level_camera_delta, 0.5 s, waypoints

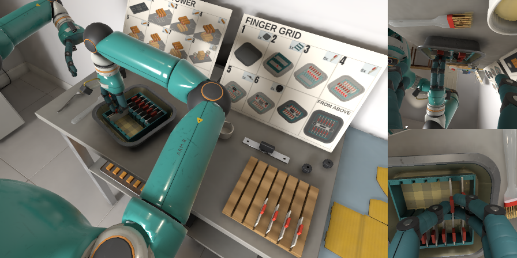R -219 528 502, -5 100 2, -72 -4 69, 2, tips 0 -10 145, 12 9 147, -12 9 147. L -318 471 655, 62 49 -62, 68 6 73, 126, tips 0 75 146, 12 -73 146, -12 -73 146. Camera 594, 3 78 63, 100 -4 0

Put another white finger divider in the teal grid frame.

R500487500500500500512t500494500i500506500m500506500 L500500500t500500500i500500500m500500500
